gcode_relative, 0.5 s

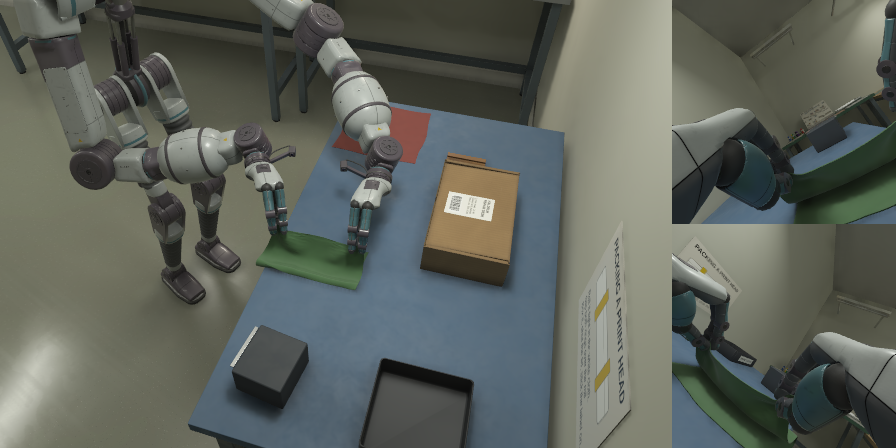R 707 -171 913, 57 -43 -70, 55 -43 71, 0, tips 23 58 149, 30 75 156, 5 70 155. L 890 -97 909, 31 -63 -71, -33 63 -70, 0, tips 23 -59 149, 30 -74 156, 6 -69 155. Base. Camera 1405 -814 1939, -43 53 -74, 78 62 0

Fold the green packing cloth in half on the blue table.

T1 G91 G1 X-4.7 Y12.5 Z-21.3 A1.3 B1.5 C0.0 S0.0
T2 G91 G1 X-4.7 Y12.9 Z-22.1 A1.8 B0.7 C0.1 S0.0
